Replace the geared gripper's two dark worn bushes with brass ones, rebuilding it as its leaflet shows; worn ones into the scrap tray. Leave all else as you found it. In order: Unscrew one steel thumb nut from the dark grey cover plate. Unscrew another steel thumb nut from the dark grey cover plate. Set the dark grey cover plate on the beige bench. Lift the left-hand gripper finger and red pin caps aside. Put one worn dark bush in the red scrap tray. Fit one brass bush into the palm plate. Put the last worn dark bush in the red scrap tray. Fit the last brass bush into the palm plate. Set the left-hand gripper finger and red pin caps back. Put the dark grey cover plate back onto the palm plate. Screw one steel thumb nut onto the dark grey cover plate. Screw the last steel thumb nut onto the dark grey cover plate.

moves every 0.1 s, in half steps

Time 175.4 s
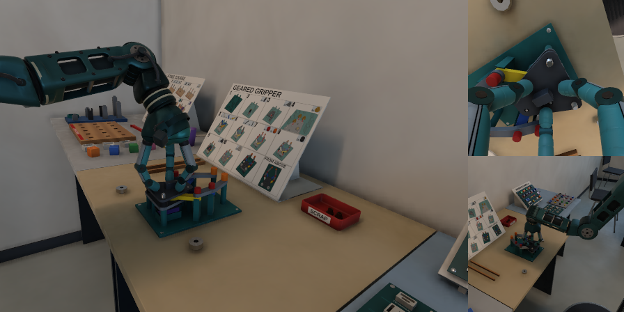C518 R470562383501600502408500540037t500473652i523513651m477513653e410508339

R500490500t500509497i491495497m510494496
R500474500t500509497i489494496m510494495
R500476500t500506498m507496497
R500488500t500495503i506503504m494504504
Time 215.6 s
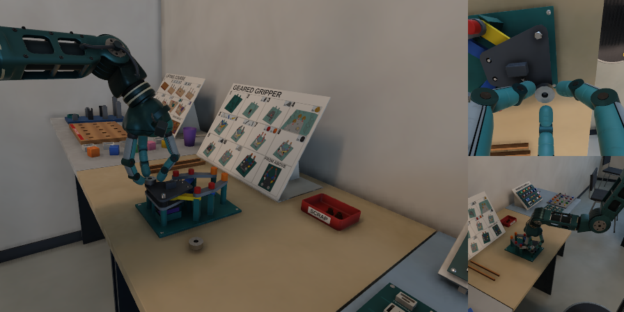C518 R459560386500600500400500498031t500476652i520512653m480512652e402496332

R501502498501404498500
R502506501501432498500
R500510500501460498500
R500508500500482500500
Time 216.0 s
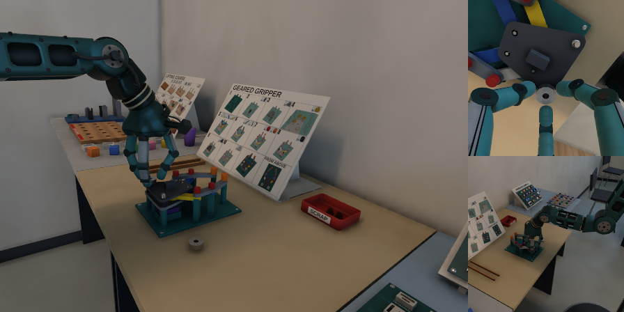C518 R459560386501600501419501441031t500476652i520512653m480512652e400497327

hold
hold
R501500498i499500500
R501500498502502501500t500505500i495497500m504498500
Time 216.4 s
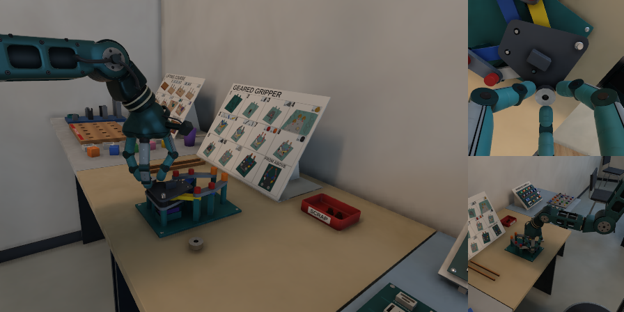C518 R459561386501600500421501439030t500476652i520512653m480512652e400497327

hold
R500500500500504500500t500505500i495497500
R500500500500504500500t500501500i499499500m501500500
R500500500500504500500t500506497i492495496m507496497
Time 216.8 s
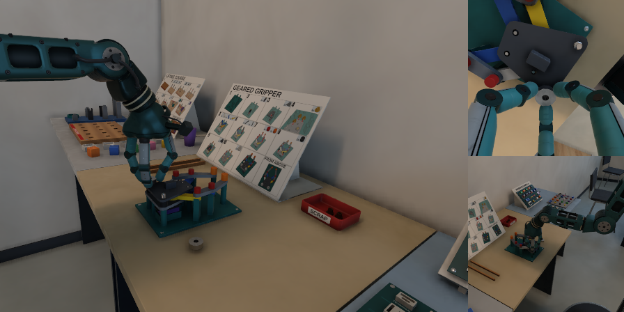C518 R459561386500600501419501441024t500480653i517510653m482510653e400497327

R500500500500512500500t500512494i485491491m514492492
R498500499500542500500t500514493i483490490m516491491
R498500499499574502500
R499500502499592502500m516491491
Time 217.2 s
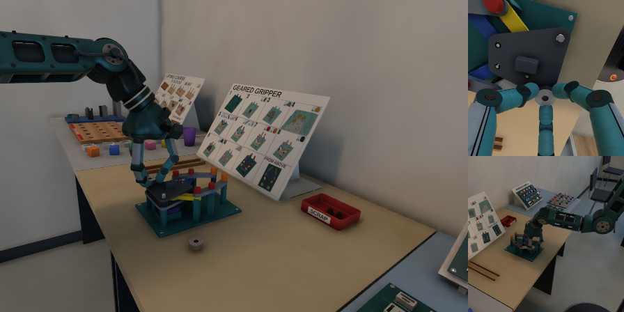C518 R459561386500600501403500474021t500481652i515509652m483510652e400497329

R499500502500598500500t500515493i482490489m517490490
R499498502500600500500
R500498500500600500500
R500500500500600500500
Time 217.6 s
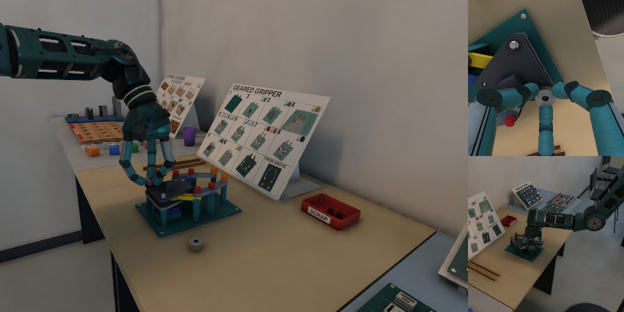C518 R459561386500600501407500537020t500481652i515509652m483510651e405493338

R500500500500600500500
R500498500501598503500
R500498500501598503500
R500498500499600502500
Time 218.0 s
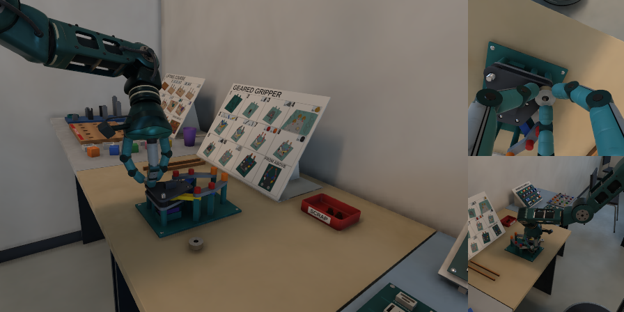C518 R459561386501600501455499589020t500481652i515509652m483510651e413486349

R500498500499600502500
R501498498502598501500
R501498498502598501500
R501498498501600503500
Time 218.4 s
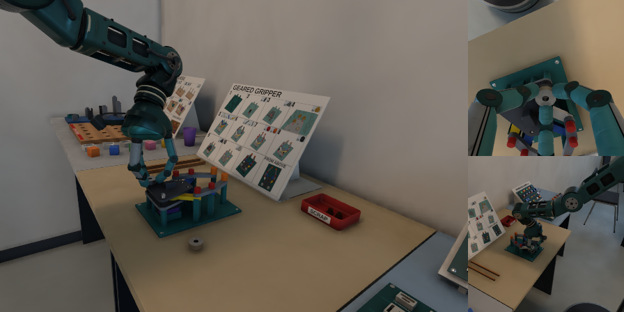C518 R459561386501600501534499594020t500481652i515509652m483510651e424477356

R501498498501596503500
R499500497500564500500
R499500497500526500500
hold
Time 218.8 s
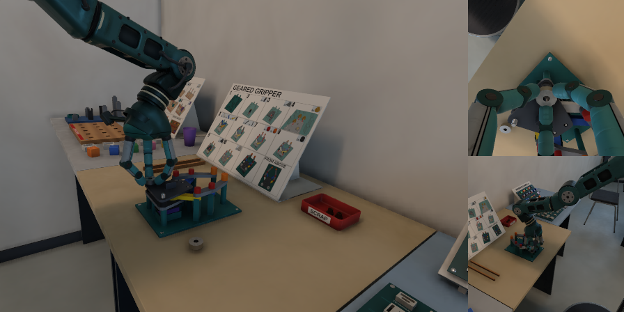C518 R459561386501600500566499575021t500482652i516509652m483510652e430472357

hold
R499496497500498500500t500510495i485492492m515491492
R499490497500490500500t500504498i494497497m506497497
R498492499501456498500t500499500i501500500m499500500
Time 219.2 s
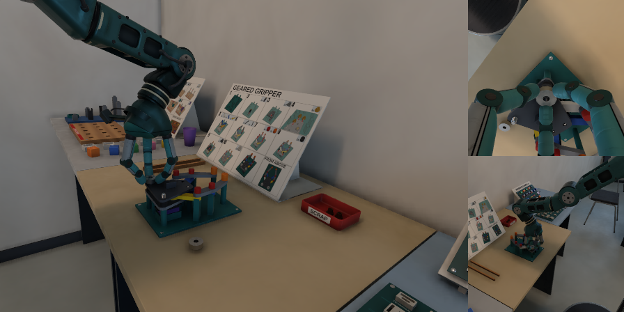C518 R459560386500600500561500579022t500482652i516509652m482510652e429473356

R500496500501418498500t500499500
R499498502501398498500t500498500i501501500m499500500
R499498502499394497500t500498500i502501500m498501500
R500500500499394497500t500497500i503502500
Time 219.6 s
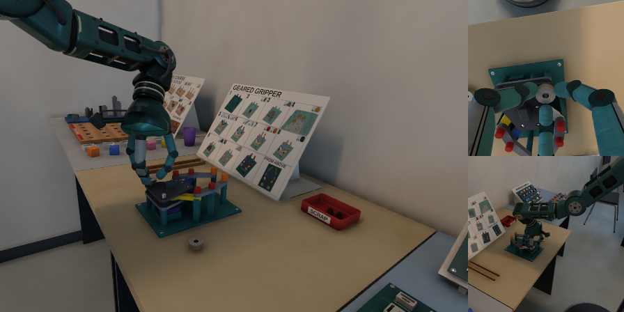C518 R459559386500600501493499600027t500479652i518511652m480511652e420480354

R500498500499402497500t500497500
R501488498498438499500i502501500
R502480497
R517478482
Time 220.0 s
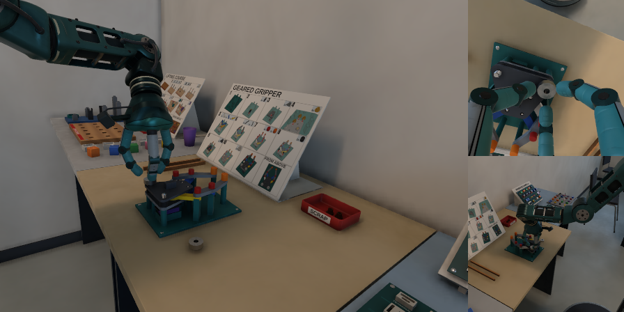C518 R460556385500600501457500590031t500477652i521512652m480512652e414486349

R532484466500498500500t500499500
R535492466500486500500
R529500471500472500500
R525504471500466500500
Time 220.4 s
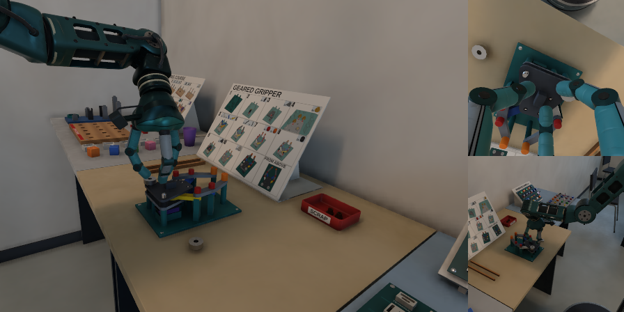C518 R466555379500600501445499584031t500476652i521512652m480512652e414488344

R527506470500464500500
R534510465499464497500
R541512460499464497500
R542514456500466500500
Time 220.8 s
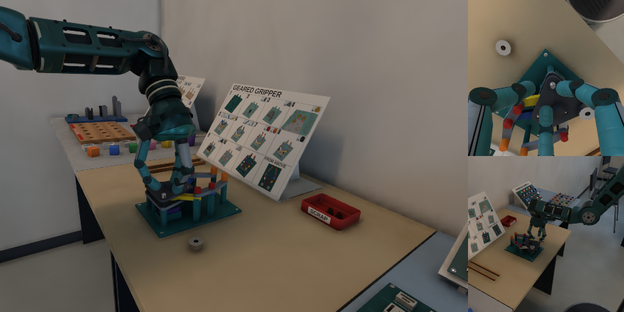C518 R474557371500600500425500566031t500476652i521512652m480512652e413491338

R542514456500466500500
R537514460500464500500
R532512466501464498500
R528514473501466498500
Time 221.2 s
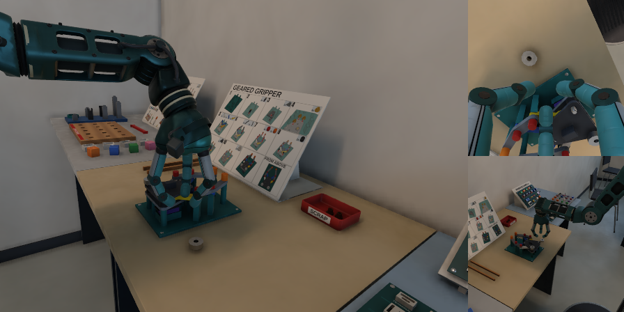C518 R482560363499600501411499545031t500476652i521512652m480512652e414492332

R524518475499468497500
R527530470498480499500
R531542468
R525540478
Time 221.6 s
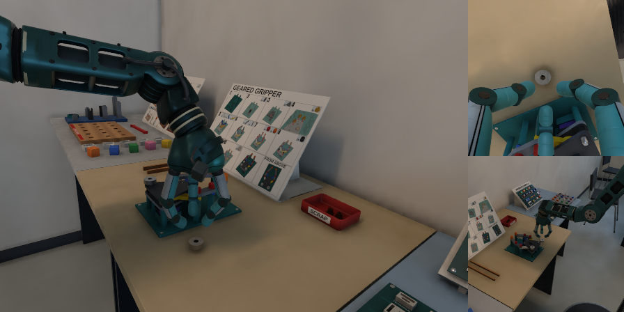C518 R488567357499600500406500534031t500476652i521512652m480512652e416492330

R512532489
R502518497501500498500
hold
hold
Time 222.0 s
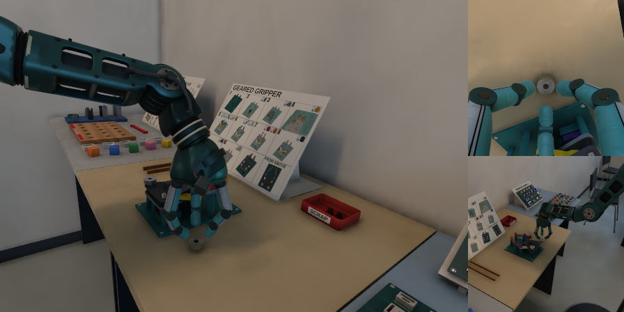C518 R488571356500600500406500534031t500476652i521512652m480512652e418491330

R500500500
hold
R502502501t500499500i501501500m499501500
R500514500
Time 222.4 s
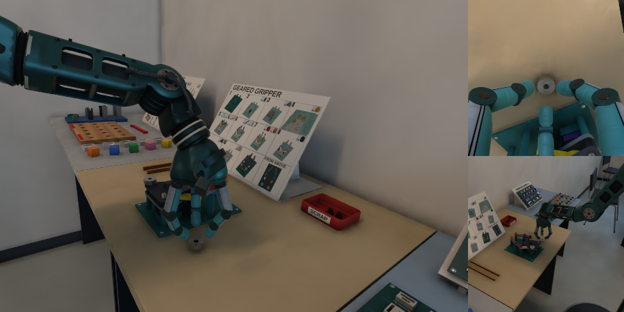C518 R489571356500600500406500534033t500475652i521512652m479512652e418491330

R500528500
R499534497
R500530500
R500520500
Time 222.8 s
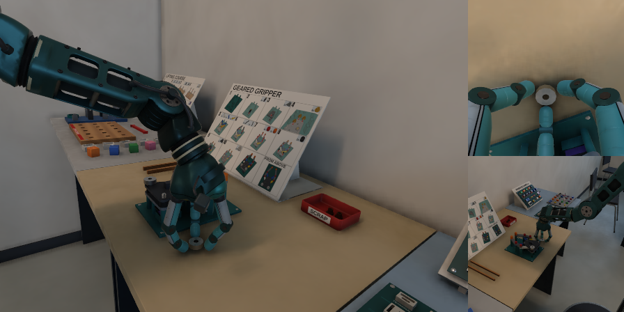C518 R488577356500600500406500534034t500475652i522513652m478512652e421490332

hold
hold
hold
Rt500504500i496498500m504498500
hold
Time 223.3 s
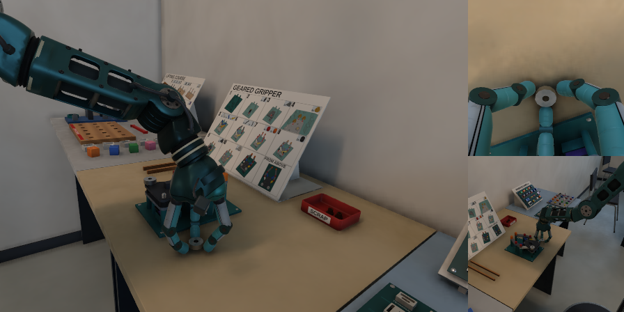C518 R488578356500600500406500534030t500477652i520512652m480511652e421489332

Rt500504500i496498500m504498500
Rt500504500i496498500m504498500
Rt500504500i496498500m504498500
Rt500500499i499499500m501499500
Rt500505498i492495496m508495496
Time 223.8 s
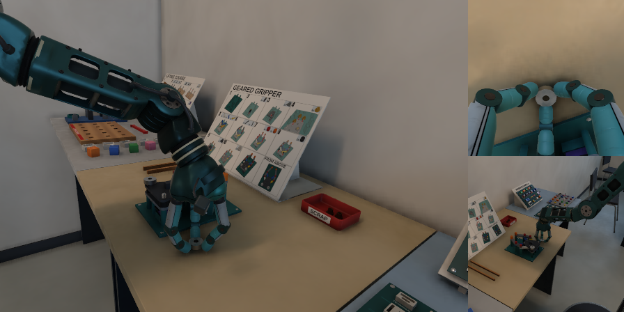C518 R488578356500600500406500534024t500480652i518510653m483510653e421489332

Rt500511494i485491491m515491491
Rt500515493i482489489m519489489
Rm518490490
Rt500513494
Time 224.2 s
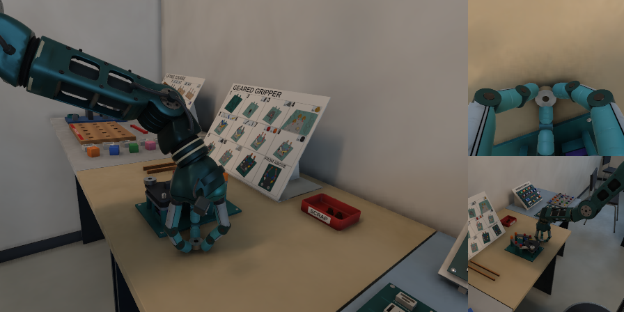C518 R488578356500600500406500534021t500481651i516509652m484509652e421489332

hold
R500494500
R502486501
R500466500
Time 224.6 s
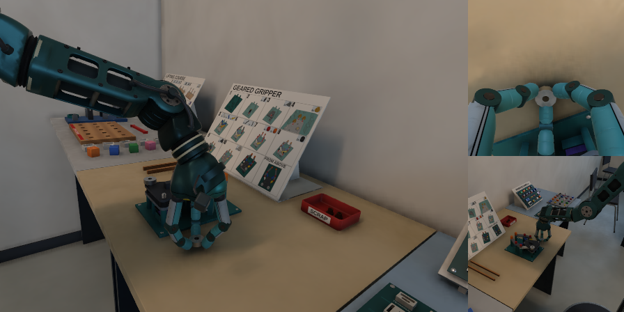C518 R489576356500600500406500534021t500481651i516509652m484509652e421490332

R497440501
R491424506
R483422515
R479436517499492502500
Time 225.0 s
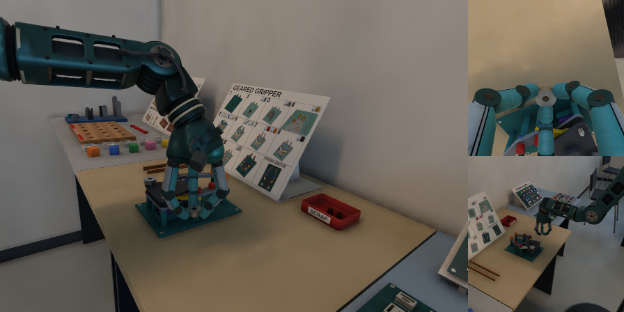C518 R486561358501600500406500533021t500481651i516509652m484509652e415493329

R482460517499478502500
R484480513499466502500
R483488515500462500500
R479492517500462500500
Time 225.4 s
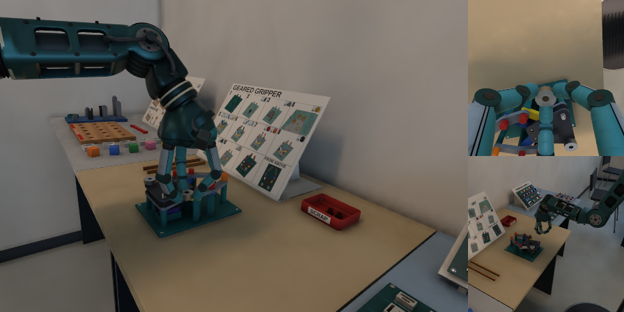C518 R482556361500600500400500510021t500481651i516509652m484509652e410495327

R475494519502464501500
R473498523501464503500
R474500524500464500500
R475500522500464500500
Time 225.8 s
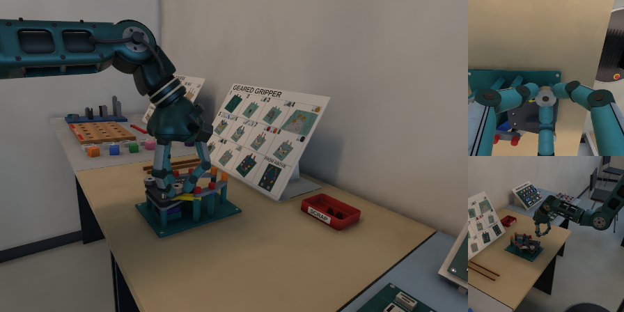C518 R477556366500600499401500483021t500481651i516509652m484509652e406496325

R478502519502464501500
R482502517502464501500
R481502514500468500500
R480506515500476500500
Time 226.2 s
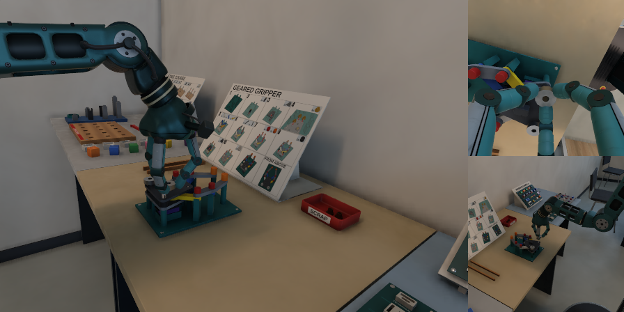C518 R472556369500600499409499459021t500481651i516509652m484509652e403497324

R479512517
R484514513502498501500
hold
hold
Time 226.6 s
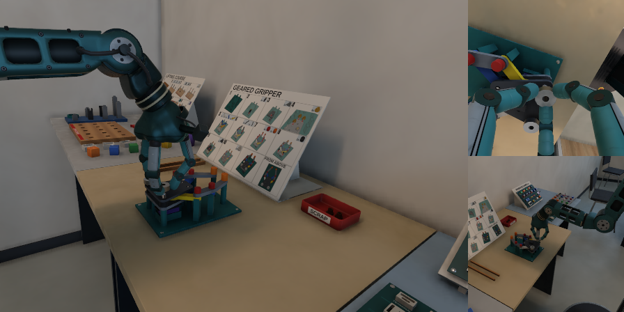C518 R470558371499600500410499457021t500481651i516509652m484509652e402497324

hold
R500502500
R502506501
R502510501
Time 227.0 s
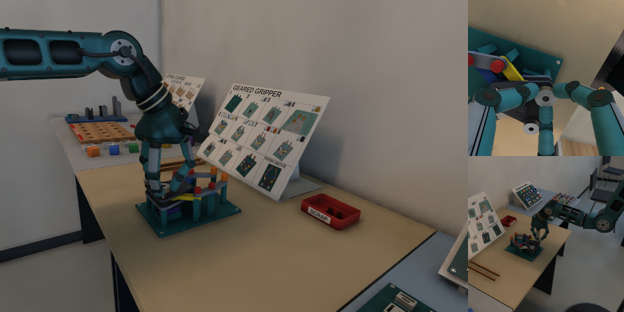C518 R470559372499600500410499457021t500481651i516509652m484509652e402497324

R500512500
R500508500
R500504500500508500500
R500500500500542500500i484489491m517489490
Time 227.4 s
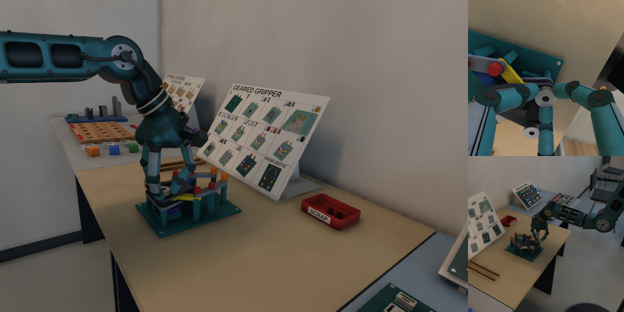C518 R470561372499600500409499459021t500481651i516509652m484509652e402497324

R500500500497578501500
R500500500497598501500i484490491m517489490
R500500500498606499500i484490491m517489490
R500500500498610499500i484490491m517489490
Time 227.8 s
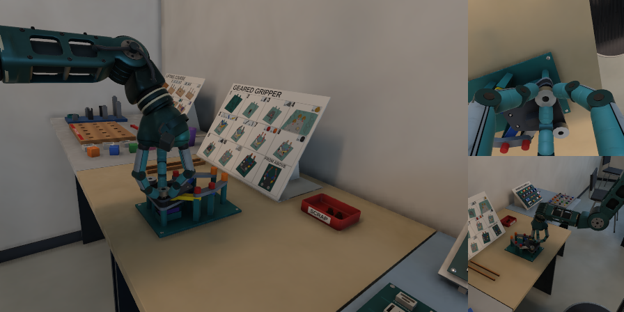C518 R470561372499600500405499532021t500481651i516509652m484509652e406495330

R500500500498610499500i484489491m517489490
R500500500498608499500i484489491m517489490
R500500500497608501500i484489490m517489489
R500500500497610501500i484489490m517489489
